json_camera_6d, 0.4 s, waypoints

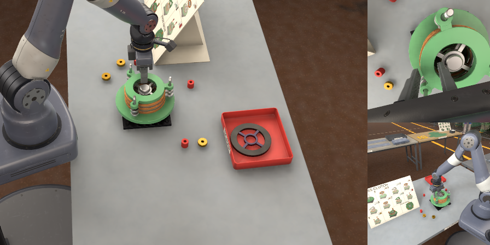R -124 -149 1890, -4 64 77, 12 77 -63, 35. Base. Camera 2277, 5 -64 -77
{"arm": {"position": [-0.124, -0.149, 1.890], "rotation": [0.992, -0.071, 0.108, 0.123, 0.768, -0.629], "gripper": 0.035}, "base": [0.000, 0.000, 0.000]}

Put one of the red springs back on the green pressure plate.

{"arm": {"position": [-0.110, -0.204, 1.801], "rotation": [0.992, -0.072, 0.108, 0.124, 0.763, -0.635], "gripper": 0.035}, "base": [0.000, 0.000, 0.000]}
